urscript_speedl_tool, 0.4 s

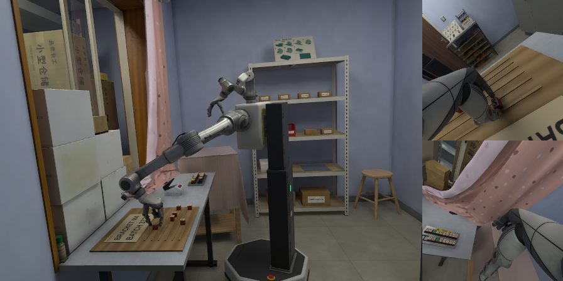R 32 114 2152, 0 100 0, -91 0 42, 104, tips 9 -10 133, 25 112 135, 7 113 135, -11 113 131. L -306 561 1252, 1 100 1, -100 0 9, 16, tips 15 -28 134, 16 -74 136, 7 -46 80, -11 -43 71. Base. Camera 598, -1 14 99, 100 7 0

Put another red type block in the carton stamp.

speedl(in_tool([0.000, 0.000, 0.000, 0.00, 0.00, 0.00]), a=5) # right
rq_move(0) # right
set_thumb([0.000, 0.000, 0.000]) # right
set_index([0.000, 0.000, 0.000]) # right
set_middle([0.000, 0.000, 0.000]) # right
set_ring([0.000, 0.000, 0.000]) # right
speedl(in_tool([0.000, -0.001, 0.010, 0.00, 0.00, 0.00]), a=5) # left
rq_move(216) # left
set_thumb([0.000, 0.000, 0.000]) # left
set_index([0.000, 0.000, 0.000]) # left
set_middle([0.000, 0.000, 0.000]) # left
set_ring([0.000, 0.000, 0.000]) # left
set_base([0.000, 0.000, 0.000])
